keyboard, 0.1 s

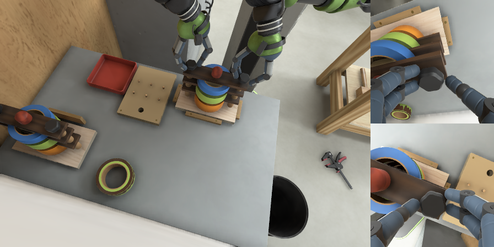R 50 508 447, 3 96 -27, -98 -3 -21, 33, tips 0 -26 145, 12 25 146, -12 25 147. L 216 508 400, -19 96 -20, 79 3 -61, 34, tips 0 26 145, 12 -25 147, -12 -25 146. Base. Camera 1521, 5 91 42, 100 -6 0

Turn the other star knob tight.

R> e1 x7 L> e1 x6 thumb 0 1 0
